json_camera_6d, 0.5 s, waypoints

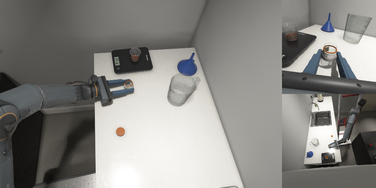R -60 -43 976, 87 -14 47, 37 82 -43, 47. Camera 868, 6 -48 -87
{"arm": {"position": [-0.060, -0.043, 0.976], "rotation": [0.321, -0.548, -0.772, 0.367, 0.824, -0.432], "gripper": 0.047}}

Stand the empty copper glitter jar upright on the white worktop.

{"arm": {"position": [-0.059, -0.041, 0.979], "rotation": [0.322, -0.546, -0.773, 0.366, 0.825, -0.430], "gripper": 0.080}}
